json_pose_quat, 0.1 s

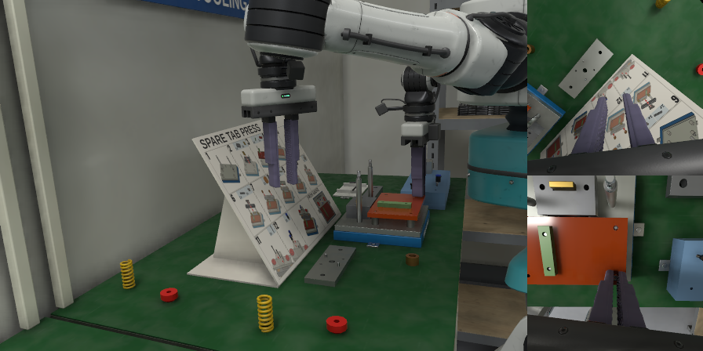R 315 -52 78, 0 -1 -100, 29 -96 1, 7. L 361 340 178, 0 0 -100, 25 97 0, 26. Base. Camera -244 907 370, 74 -64 -22, -66 -75 -6
{"right": {"position": [0.315, -0.052, 0.078], "rotation": [0.005, 0.989, 0.146, -0.003], "gripper": 0.007}, "left": {"position": [0.361, 0.340, 0.178], "rotation": [0.001, 0.128, 0.992, -0.001], "gripper": 0.026}, "base": [0.000, 0.000, 0.000]}

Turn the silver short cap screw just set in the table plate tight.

{"right": {"position": [0.318, -0.050, 0.078], "rotation": [0.000, 0.996, -0.089, 0.003], "gripper": 0.000}}
